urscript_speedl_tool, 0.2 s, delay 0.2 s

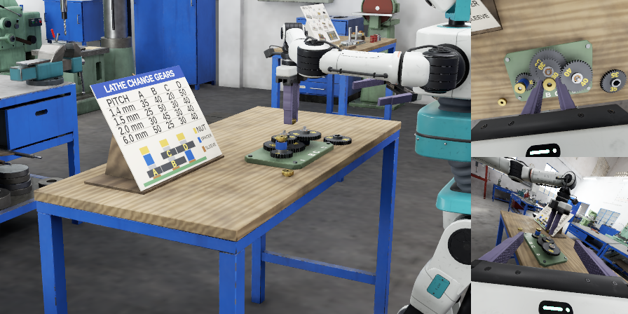R 422 405 2276, -90 7 -44, -44 -22 87, 128. L 171 467 2171, 0 100 0, 49 0 87, 31. Base. Camera 1441, 0 26 97, 100 0 0

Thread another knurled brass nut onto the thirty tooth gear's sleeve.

speedl(in_tool([0.000, 0.000, 0.000, 0.00, 0.00, 0.00]), a=5) # right
rq_move(0) # right
speedl(in_tool([0.027, 0.003, 0.052, 0.00, 0.00, 0.00]), a=5) # left
rq_move(255) # left
set_base([0.000, 0.000, 0.00])
